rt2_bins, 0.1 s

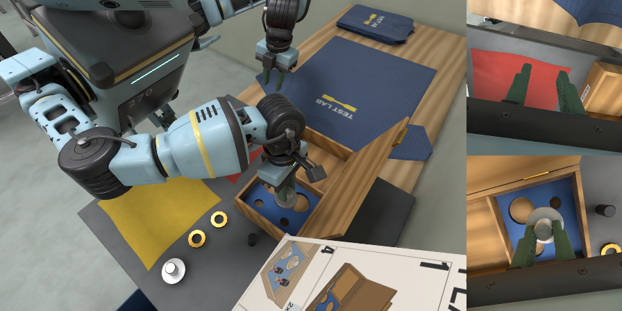R 648 -44 968, 26 0 -97, -3 -100 0, 23. L 420 232 994, 0 0 -100, 100 -2 0, 36. Base. Camera 718 -310 1464, -38 44 -81, 77 63 -2

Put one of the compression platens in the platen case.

0 134 137 123 128 128 128 255 128 128 128 128 128 128 172 128 128 128
